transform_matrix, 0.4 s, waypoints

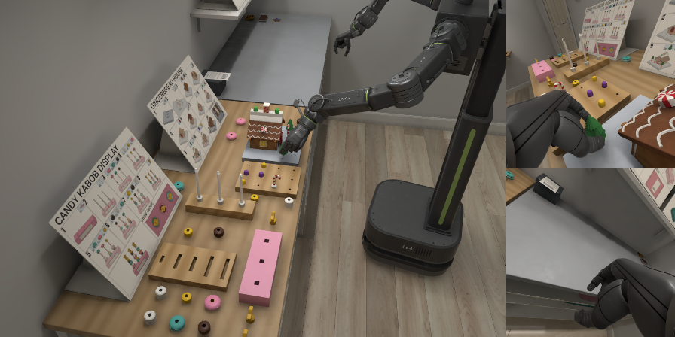R 500 -116 163, 0 0 -100, 97 -26 0, 20, tips 13 17 105, 13 62 106, 5 36 62, -8 34 56, -18 33 50. L 523 577 65, 47 -3 -88, -5 -100 0, 10, tips 13 -24 104, 13 -55 105, 6 -38 53, -9 -35 47, -18 -35 43. Base. Camera 108 1781 969, 32 -72 -62, -92 -40 -1
right matrix: 0.259 0.966 -0.003 0.500 0.966 -0.259 0.002 -0.116 0.001 -0.003 -1.000 0.163; gripper: 0.020; thumb: 0.013 0.017 0.105; index: 0.013 0.062 0.106; middle: 0.005 0.036 0.062; ring: -0.008 0.034 0.056; little: -0.018 0.033 0.050
left matrix: 0.883 -0.049 0.467 0.523 -0.041 -0.999 -0.026 0.577 0.467 0.004 -0.884 0.065; gripper: 0.010; thumb: 0.013 -0.024 0.104; index: 0.013 -0.055 0.105; middle: 0.006 -0.038 0.053; ring: -0.009 -0.035 0.047; little: -0.018 -0.035 0.043
base: 0.000 0.000 0.000

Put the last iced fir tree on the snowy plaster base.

right matrix: 0.259 0.966 -0.002 0.500 0.966 -0.259 0.001 -0.116 0.001 -0.002 -1.000 0.163
left matrix: 0.888 -0.049 0.456 0.524 -0.054 -0.999 -0.003 0.577 0.456 -0.022 -0.890 0.056; gripper: 0.000; thumb: 0.013 -0.039 0.100; index: 0.015 -0.040 0.100; middle: 0.005 -0.037 0.053; ring: -0.009 -0.036 0.047; little: -0.018 -0.034 0.044
